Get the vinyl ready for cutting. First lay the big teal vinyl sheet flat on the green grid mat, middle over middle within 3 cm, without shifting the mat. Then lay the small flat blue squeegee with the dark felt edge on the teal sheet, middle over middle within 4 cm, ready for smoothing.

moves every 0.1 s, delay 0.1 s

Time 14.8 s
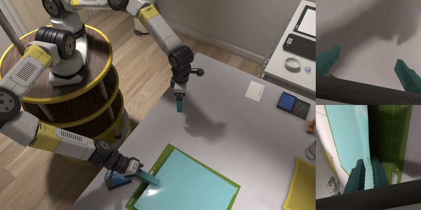C556 R497734312578557475445582517016e382632335 L525716403508600498483499401110e461625467

R484497505
R481494506
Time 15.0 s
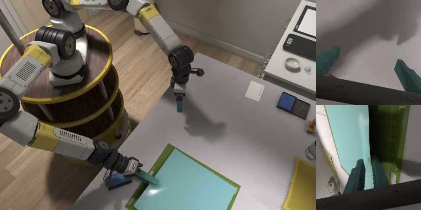C556 R495734312578557475445582517016e380632335 L525716403508600498483499401110e461625467

R481488506
R484476505500499500500
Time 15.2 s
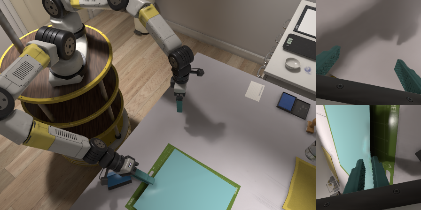C556 R490732313578557475445582517015e375629336 L525716403508600498483500401110e461625467

R487466504500497502500
R486470505499492506500
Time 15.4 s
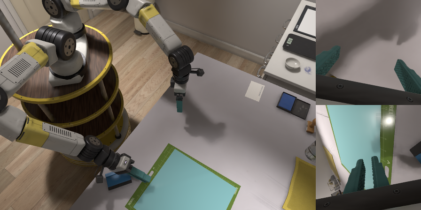C556 R487727314578558476445582516015e372622339 L525716403508600498483500401110e461625467

R484480506497488509540
R482487505496487512540
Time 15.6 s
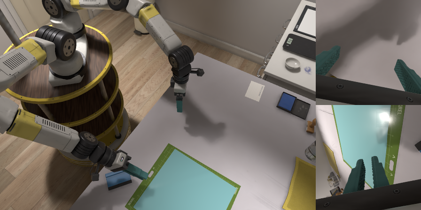C556 R484721315576562481439579511015e369616342 L525716403508600498483499401110e461625467

R481491505496488513540
R481494504495490514540
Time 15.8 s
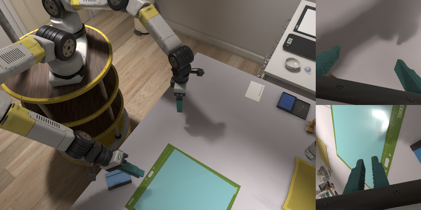C556 R480718316572568486431573502026e370609345 L525716403508600498483500401110e461625467

R481497504495491515540
R482500504495492516540
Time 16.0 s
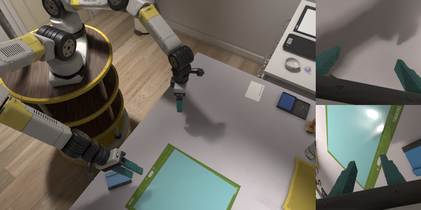C556 R476718317565575487424565494066e374602348 L525716403508600498483500401110e461625467

R482501503494492516534
R482503503493493516500
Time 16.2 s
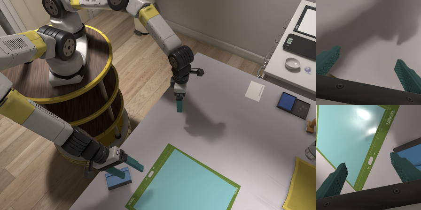C556 R473718317558580488419557488095e377599349 L525716403508600498483500401110e461625467

R483504502493495515500
R488502501494497511500
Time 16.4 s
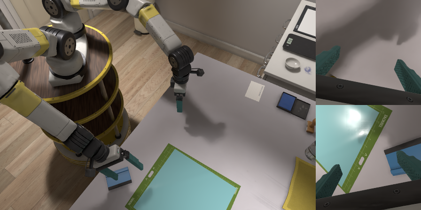C556 R468719317547587485413544479110e390589355 L525716403508600498483499401110e461625467

R492501501496498507500
R493502501497498505500e517495505
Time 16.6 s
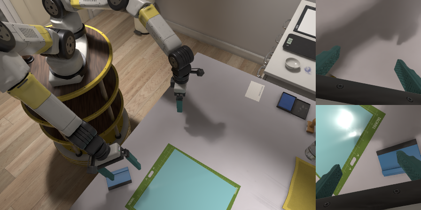C556 R466720317541589483410537475110e395587357 L525716403508600498483499401110e461625467

R494502501497499505500e511498502
R494502502497499505500e506500500
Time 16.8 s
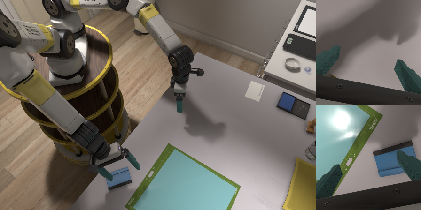C556 R465720317538590481409533473110e397586358 L525716403508600498483499401110e461625467

R494502501497499505500e503502499
R492504500496498506500e506502498
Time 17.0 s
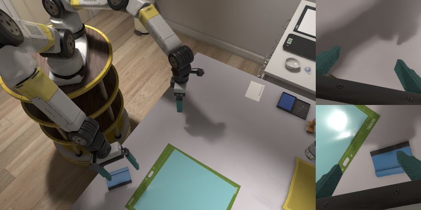C556 R464721318535591479408529472110e398586358 L525716403508600498483499401110e461625467

R491507500494498508500e508504497
R490509500492498509500e504508494
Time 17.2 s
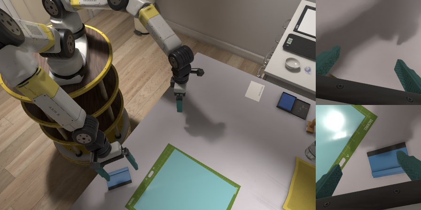C556 R463722317532592478408525470110e398586358 L525716403508600498483500401110e461625467

R489514500490498509500e497516486
R489520499488499509500e493527477
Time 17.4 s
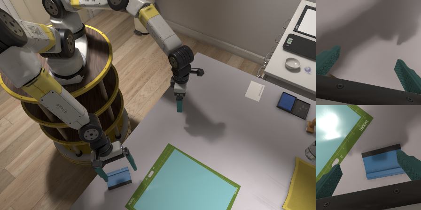C556 R460725317524592471407514467110e398589356 L525716403508600498483499401110e461625467

R493520499488499507500e494531476
R496515498491500504500e495528480
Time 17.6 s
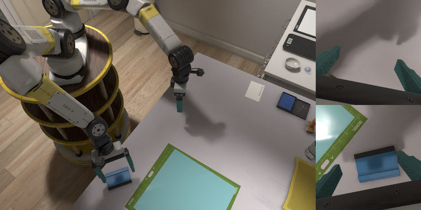C556 R458729317520591465406507465110e398592353 L525716403508600498483499401110e461625467

R498508499494500502500e497519487
hold
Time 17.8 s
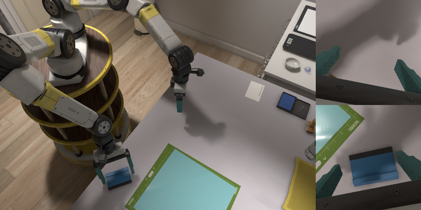C556 R458732316517589458406501465110e396598348 L525716403508600498483499401110e461625467

hold
hold
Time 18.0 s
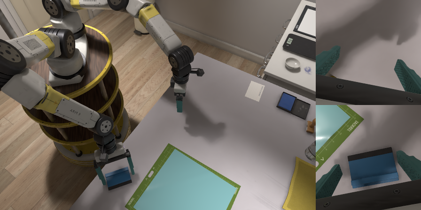C556 R458733316517588456407500465110e396600347 L525716403508600498483499401110e461625467

R498500501
R497505501
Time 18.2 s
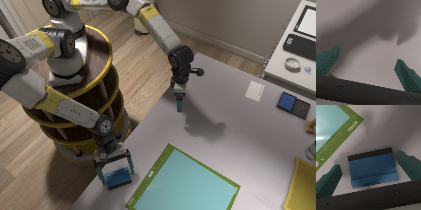C556 R458733316517588456407500465110e396600347 L525716403508600498483499401110e461625467

R497510501500501500500e495515491
R498511500e492519489
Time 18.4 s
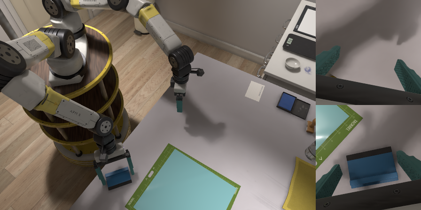C556 R457735316517588456406500465110e396601347 L525716403508600498483499401110e461625467

R499509500e493517490
R499505501
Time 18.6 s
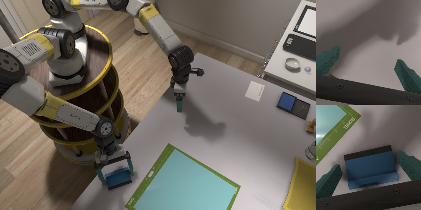C556 R457737316516588456406500465110e394605344 L525716403508600498483499401110e461625467

hold
hold
